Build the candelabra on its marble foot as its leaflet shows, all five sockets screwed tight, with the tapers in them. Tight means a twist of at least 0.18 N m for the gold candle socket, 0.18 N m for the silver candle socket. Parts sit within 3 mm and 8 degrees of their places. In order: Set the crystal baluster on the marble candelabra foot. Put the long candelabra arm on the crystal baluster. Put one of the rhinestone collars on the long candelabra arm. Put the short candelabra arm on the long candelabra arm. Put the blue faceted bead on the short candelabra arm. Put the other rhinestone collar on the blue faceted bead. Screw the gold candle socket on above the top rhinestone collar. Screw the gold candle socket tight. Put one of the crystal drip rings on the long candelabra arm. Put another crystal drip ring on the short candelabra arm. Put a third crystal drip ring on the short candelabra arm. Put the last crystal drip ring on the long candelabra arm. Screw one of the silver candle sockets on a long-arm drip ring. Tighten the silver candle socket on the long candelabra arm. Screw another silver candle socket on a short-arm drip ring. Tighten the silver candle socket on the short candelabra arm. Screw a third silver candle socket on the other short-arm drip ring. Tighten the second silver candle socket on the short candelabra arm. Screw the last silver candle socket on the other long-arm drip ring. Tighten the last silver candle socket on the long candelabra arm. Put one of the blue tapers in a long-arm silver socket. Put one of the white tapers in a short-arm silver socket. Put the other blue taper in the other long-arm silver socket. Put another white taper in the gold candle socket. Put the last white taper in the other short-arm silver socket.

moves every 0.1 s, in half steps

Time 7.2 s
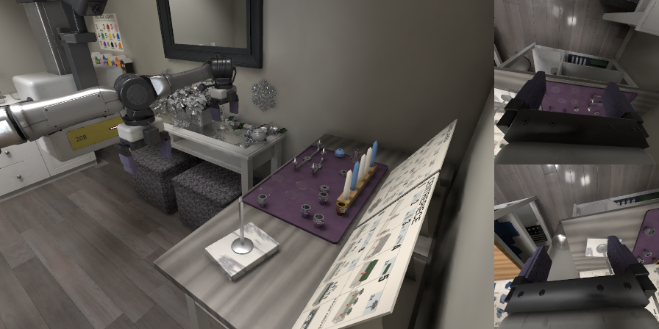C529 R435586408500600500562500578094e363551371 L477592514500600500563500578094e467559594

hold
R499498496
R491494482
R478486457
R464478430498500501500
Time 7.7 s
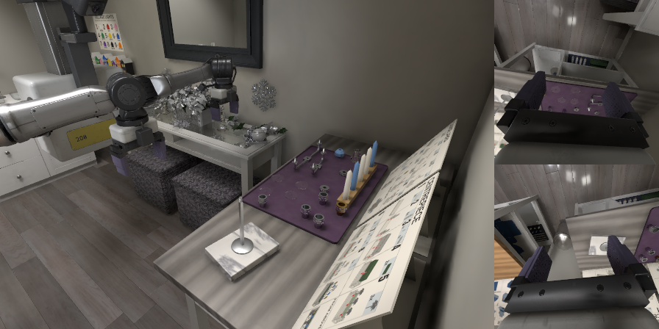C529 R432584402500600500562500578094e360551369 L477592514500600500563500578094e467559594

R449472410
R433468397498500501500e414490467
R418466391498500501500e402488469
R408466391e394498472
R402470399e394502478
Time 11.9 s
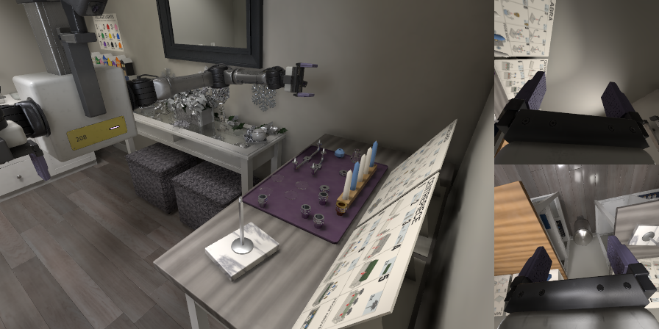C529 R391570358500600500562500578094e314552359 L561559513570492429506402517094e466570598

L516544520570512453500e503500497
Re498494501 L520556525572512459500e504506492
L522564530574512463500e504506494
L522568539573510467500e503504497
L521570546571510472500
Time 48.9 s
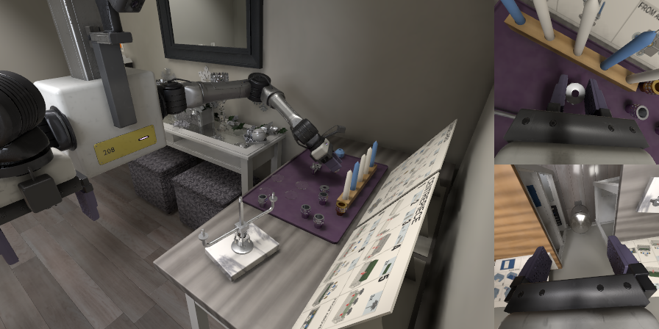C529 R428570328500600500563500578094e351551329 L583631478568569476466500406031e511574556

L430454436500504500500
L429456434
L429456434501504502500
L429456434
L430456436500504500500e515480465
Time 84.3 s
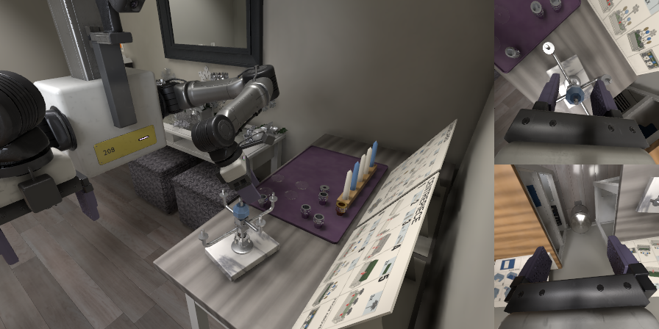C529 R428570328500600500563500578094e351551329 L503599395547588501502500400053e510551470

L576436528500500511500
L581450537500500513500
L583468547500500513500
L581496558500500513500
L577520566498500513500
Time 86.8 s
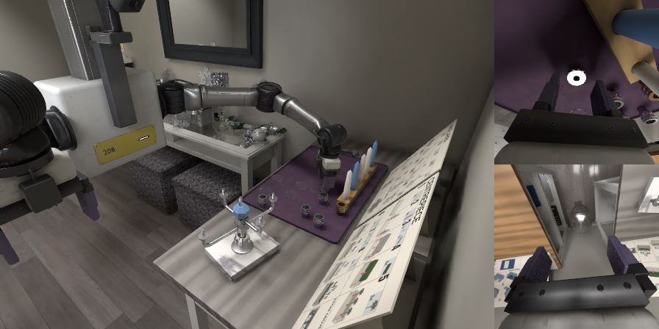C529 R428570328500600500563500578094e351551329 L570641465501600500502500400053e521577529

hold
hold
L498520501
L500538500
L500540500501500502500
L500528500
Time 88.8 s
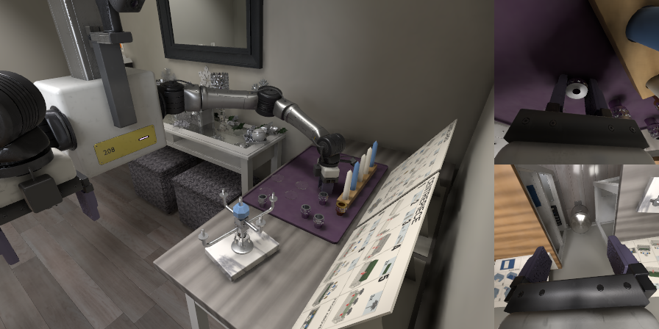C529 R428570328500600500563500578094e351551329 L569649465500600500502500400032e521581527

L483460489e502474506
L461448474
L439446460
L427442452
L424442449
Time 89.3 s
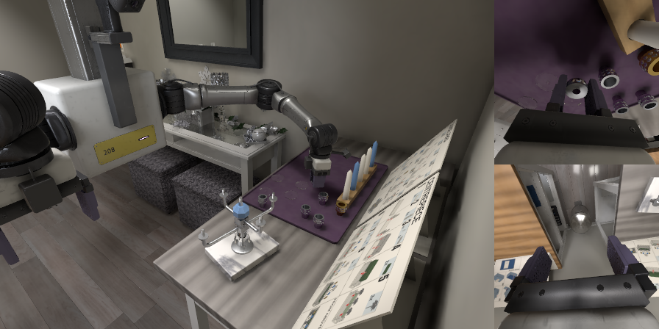C529 R428570328500600500563500578094e351551329 L557636457500600500502500400032e521574529

L424442449
L424444449
L423442447
L424442449
L424444449e503468467
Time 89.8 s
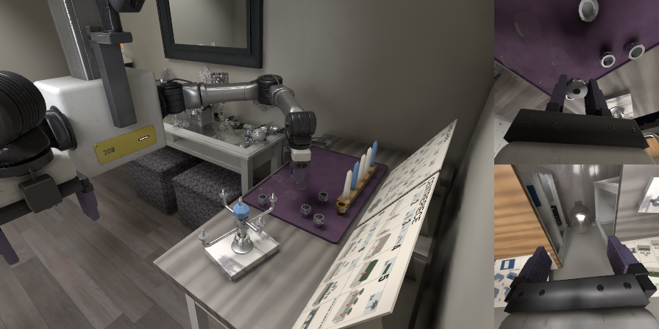C529 R428570328500600500563500578094e351551329 L536620444500600500502500400032e521568524

L424442449
L425442451
L425444451
L426444448
L425448444
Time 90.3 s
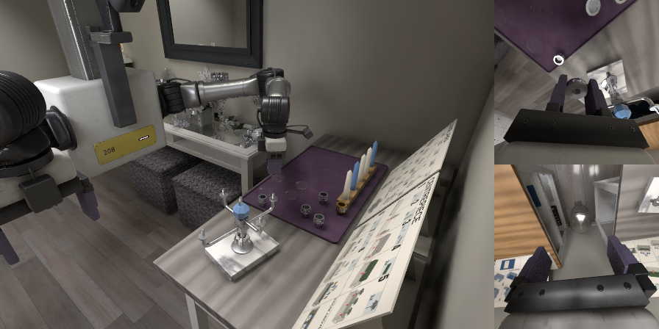C529 R428570328500600500563500578094e351551329 L517606431500600500502500400032e522560511

L428458437
L431468427e488472419
L436482417e483476411
L445494412
L450504410
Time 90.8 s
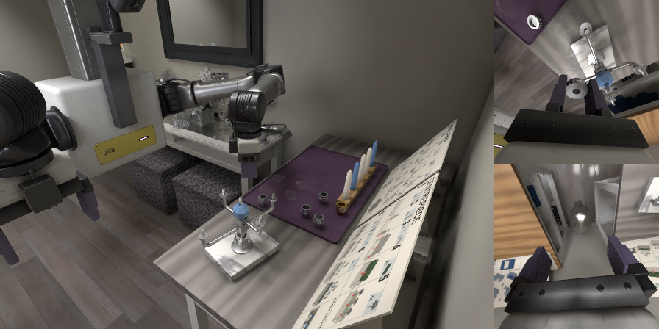C529 R428570328500600500563500578094e351551329 L497597409500600501502501400032e518554488

L455510412
L466512429
L479510452
L491508476
hold
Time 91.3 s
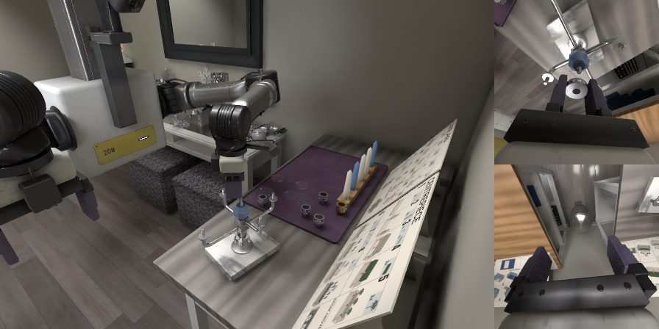C529 R428570328500600500563500578094e351551329 L489599393500600500502500400032e512555472

L500500500
hold
hold
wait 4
L515502501
L529504502
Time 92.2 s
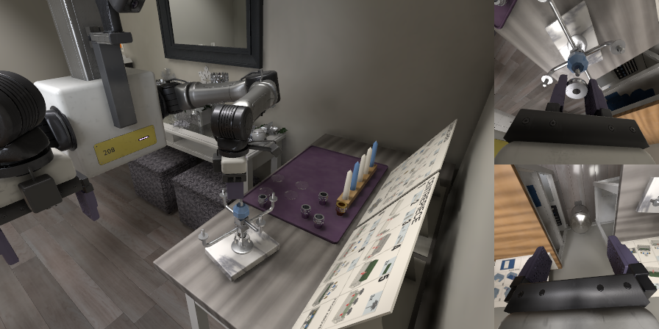C529 R428570328500600500563500578094e351551329 L490600393500600500502500400032e512555472

L524510502
L511514500
L502514499
L500512500
L500512500
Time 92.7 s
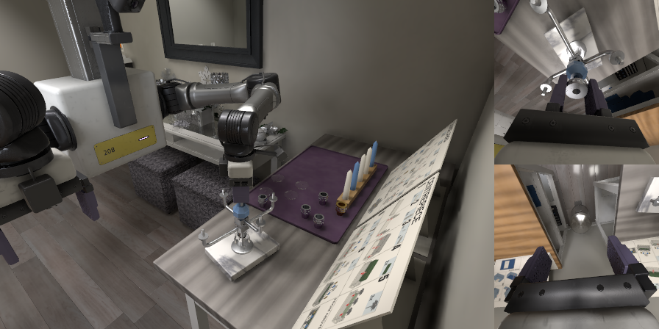C529 R428570328500600500563500578094e351551329 L494603393500600500502500400032e513557473

L500512500
L498514501
L500514500
L500514500
L500512500
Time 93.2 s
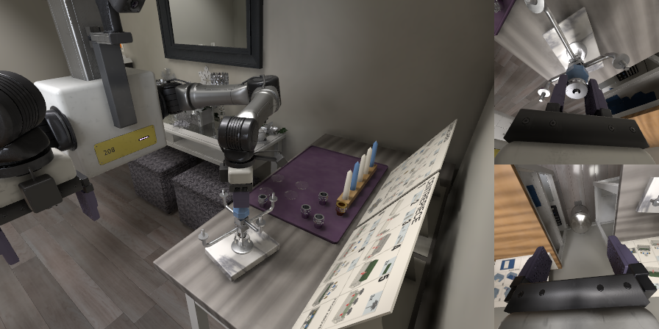C529 R428570328500600500563500578094e351551329 L494607393500600500502500400032e513559473

L500512500
L500512500
L500508500
hold
hold
L500502500500500500514
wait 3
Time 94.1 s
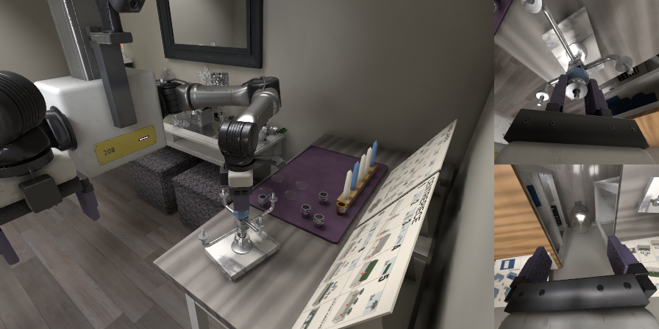C529 R428570328500600500563500578094e351551329 L494609393500600500502500400032e513560473

hold
hold
hold
hold
hold
hold
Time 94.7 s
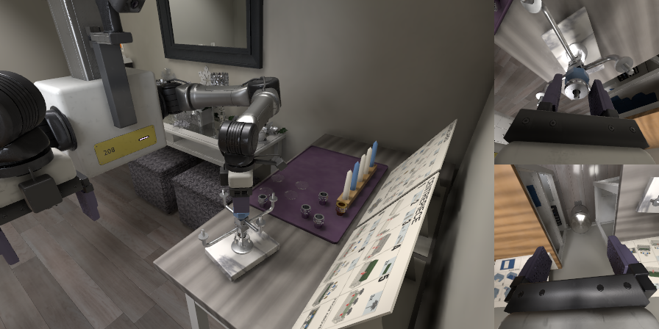C529 R428570328500600500563500578094e351551329 L494609393500600500502500400046e513560473

L505480502500496500500
L515460507500492500500
L541448519500482500500
L564446530500472500506
L577460536500468500500
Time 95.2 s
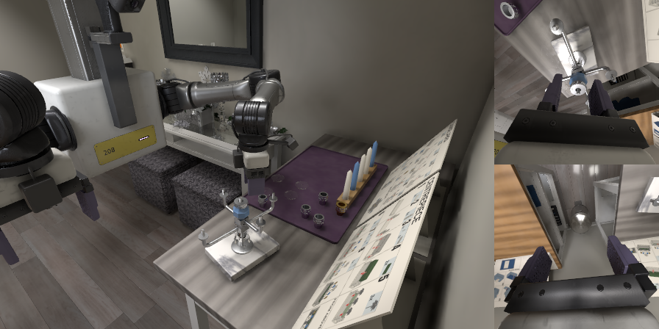C529 R428570328500600500563500578094e351551329 L504598398500600500518500402046e515555478

L580478539500466500500
L580500539500464500500
L582518538500464500500
L582534538502464499500
L580542539502464499500
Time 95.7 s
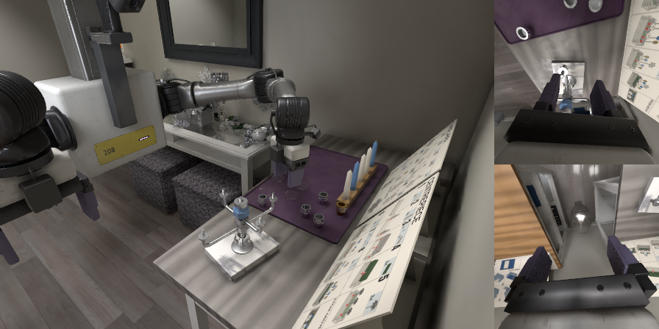C529 R428570328500600500563500578094e351551329 L526601409500600501550501414052e518557489

L580546539500464500500
L580552539499464498500
L579554537499466498500
L579556537500466500500
L577556538500466500500
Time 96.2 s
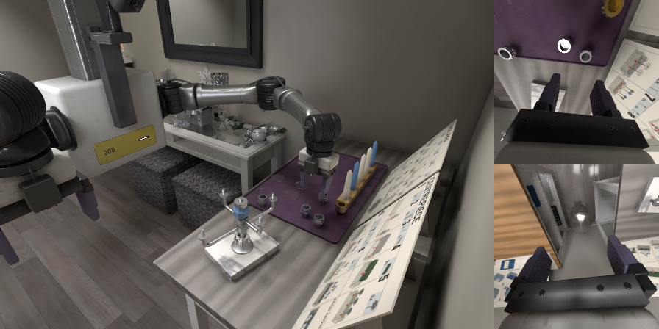C529 R428570328500600500563500578094e351551329 L548616419499600500576501435052e521565495

L577558538499466498500e503524508
L577558536499466498500
L576554534500466500500
L569550532500470500500
L557542528499474498500
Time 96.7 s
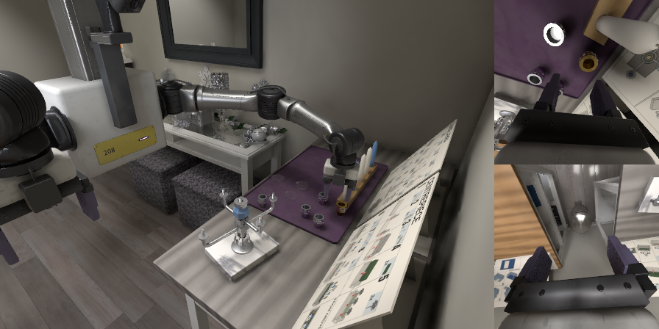C529 R428570328500600500563500578094e351551329 L568630429499600500592501461052e521573494

L538530518499482498500
L524516508499490498500
L512508504
L505504502500498500500
L503502501
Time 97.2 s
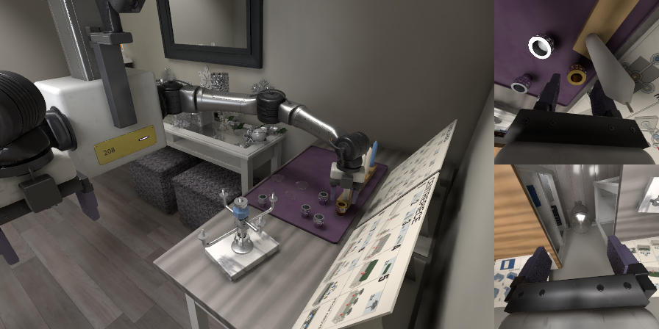C529 R428570328500600500563500578094e351551329 L573634431500600500595500468052e520576492

hold
hold
L500514500
L500530500
L500540500
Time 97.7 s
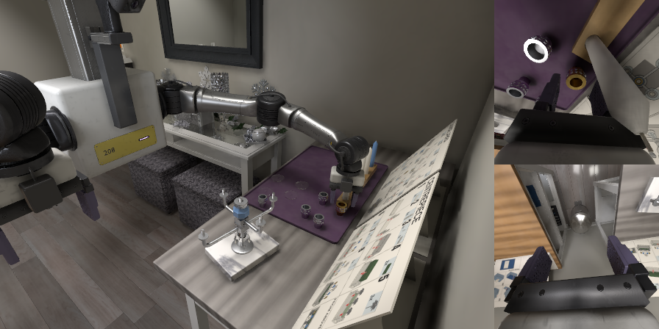C529 R429570328500600500563500578094e351551329 L573637431500600500595500468052e520578492

L500540500
L500532500
L500520500
L500510500
hold
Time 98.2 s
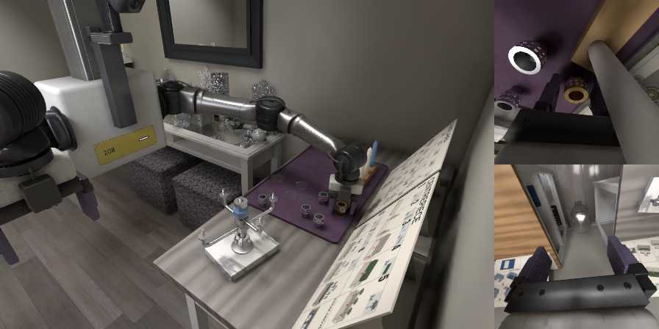C529 R428570328500600500563500578094e351551329 L573645431500600500595500468052e519582490

hold
L500500500500500500460
L500500500500500500460
L500500500500500500460
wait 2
L500500500500500500460
L500500500500500500466
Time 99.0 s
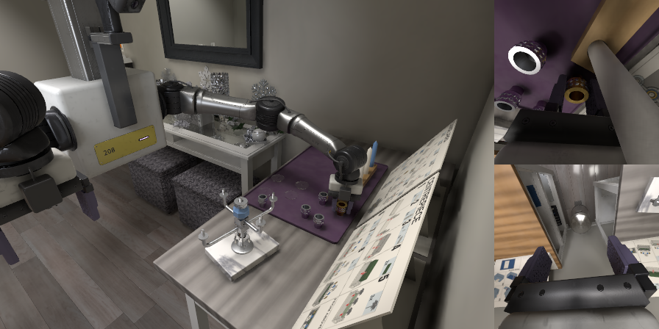C529 R428570328500600500563500578094e351551329 L573645431500600500595500468033e519582490

hold
hold
hold
L495480498
L485460493
L466446483500504500500
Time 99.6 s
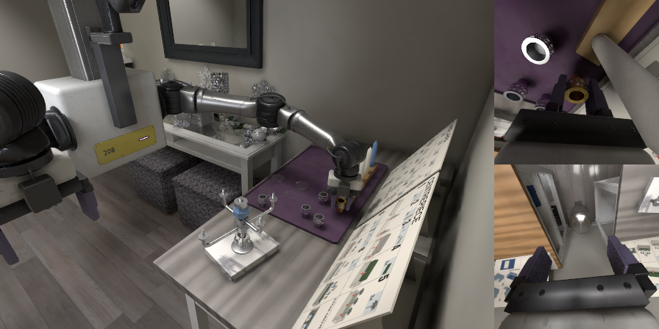C529 R428570328500600500563500578094e351551329 L571639430500600500595500468033e520579492

L442442470500508500500
L430438464500510500500
L425438463501510502500
L426438465501508502500
L428438464500508500500
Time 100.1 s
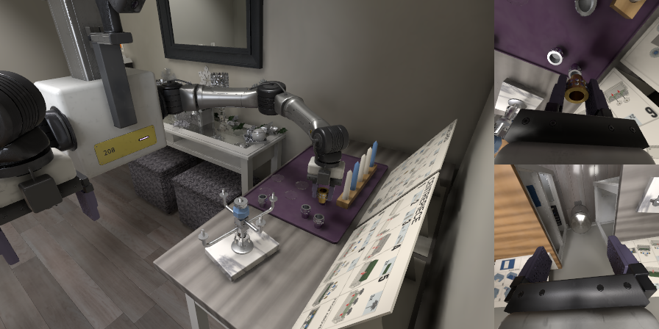C529 R428570328500600500563500578094e351551329 L554624421500600500592500461033e521569496

L427438463500510500500
L424438461501510502500
L425438463501510502500e493462481
L427438463501510502500e491460476
L427438463500508500500
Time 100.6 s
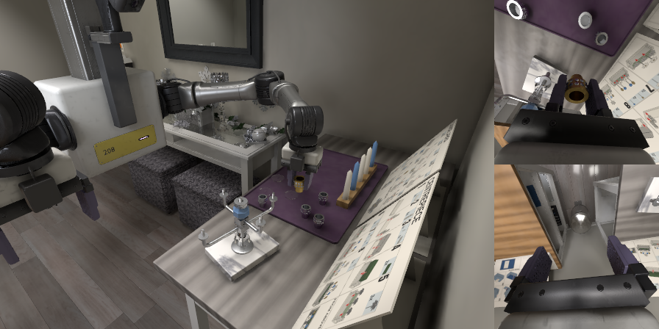C529 R428570328500600500563500578094e351551329 L531605410500600500588500452033e520559492

L425440463500508500500
L423444462500510500500
L420452461501510502500
L416468456501510502500
L412482455500512500500
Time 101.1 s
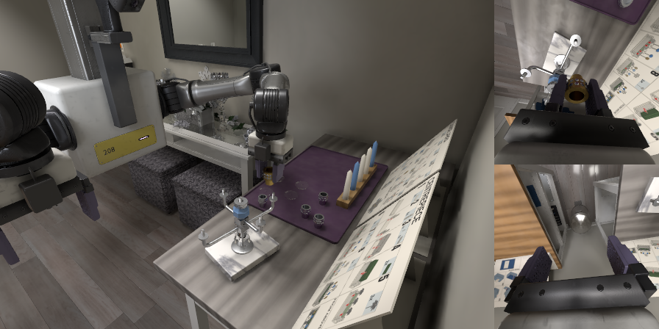C529 R428570328500600500563500578094e351551329 L509593399500600500583500444033e515552482

L412498455500512500500
L417508460500510500500
L435512468500508500500
L456510478
L477508489499502503500
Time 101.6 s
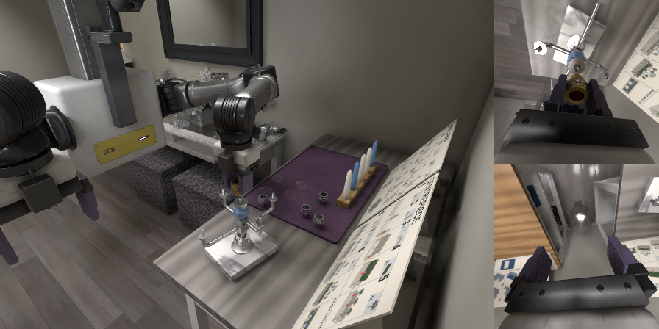C529 R428570328500600500563500578094e351551329 L492595391500600500579500438033e511551471

hold
hold
hold
hold
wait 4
L507504508
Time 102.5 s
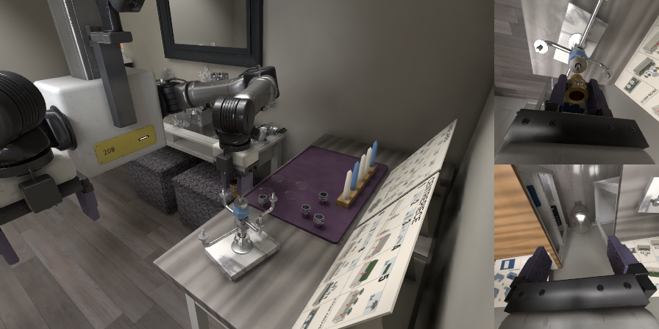C529 R428570328500600500563500578094e351551329 L491595391500600500578500438033e511552470

L514510516
L512514515
L504512505
L500512500
L500512500
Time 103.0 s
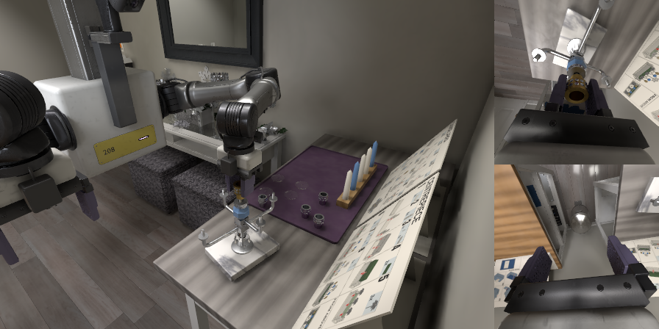C529 R428570328500600500563500578094e351551329 L493599393500600500578500438033e512553473

L500512500
L500512500
L500508500
hold
hold
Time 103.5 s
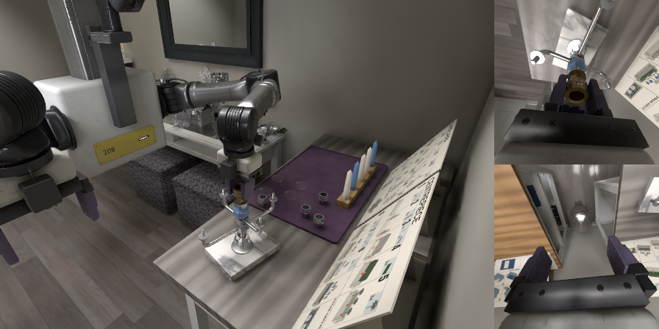C529 R428570328500600500563500578094e351551329 L493600393500600500578500438033e512554473

L502502499500546500500
L502502499500592500500
L502502499500608500500
L500502500500610500500
L500502500500610500500
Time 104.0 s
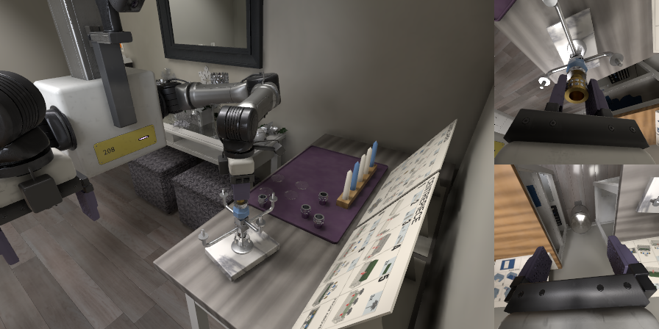C529 R428570328500600500563500578094e351551329 L493600393500600500505500400033e513557473

L500502500500610500500
L501502502500608500500
L503502501500608500500e500502500
L503502501500610500500
L503502501500610500500
